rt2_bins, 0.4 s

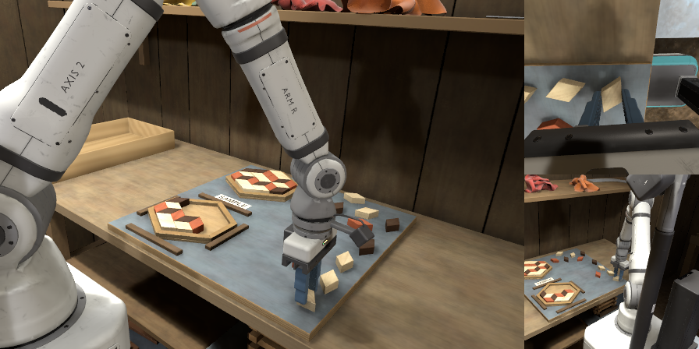R 410 -263 46, 0 0 -100, -100 -6 0, 29. Base. Camera -115 -536 495, 75 55 -37, 60 -80 4

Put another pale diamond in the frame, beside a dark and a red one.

0 131 145 153 128 128 133 254 128 128 128
